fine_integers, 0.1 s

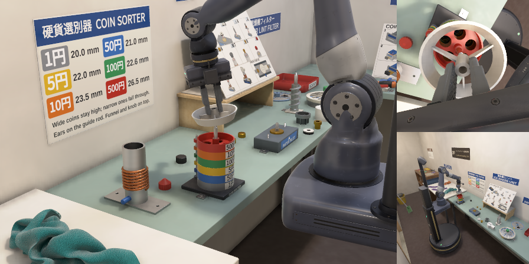R 409 -41 226, -13 -10 -99, -78 -61 16, 21. Base. Camera -88 1067 586, 41 -85 -33, -90 -44 -1
40887,-4077,22645,26896,-13159,-1134,2074,0,0,0

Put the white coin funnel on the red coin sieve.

40802,-4079,22030,26864,-13217,-1138,0,-2,-8,1
